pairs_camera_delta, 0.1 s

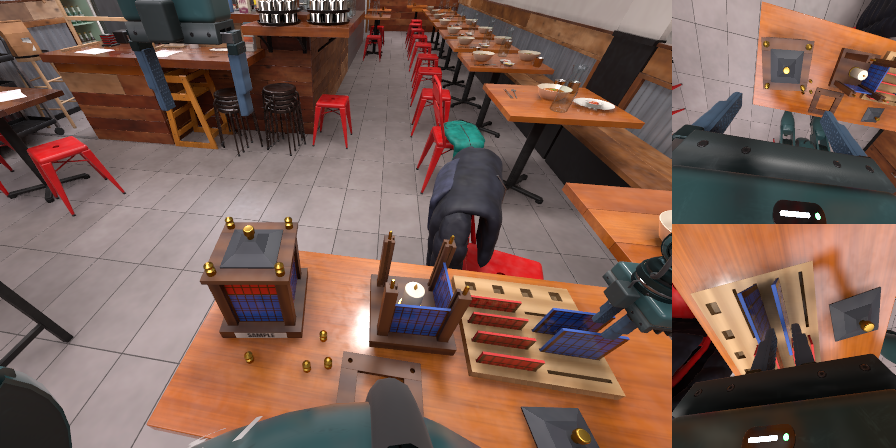R 510 192 524, 0 75 66, -16 66 -74, 22. L -183 -169 387, 0 75 66, 99 11 -13, 110. Base. Camera 641, 0 -75 -66

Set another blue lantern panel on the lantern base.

R: position x=+0 y=+4 z=+3 rotation rx=+0.0 ry=+0.1 rz=-0.1 | L: position x=+0 y=+0 z=+0 | base forward=+0 left=+0 turn_left=+0.0
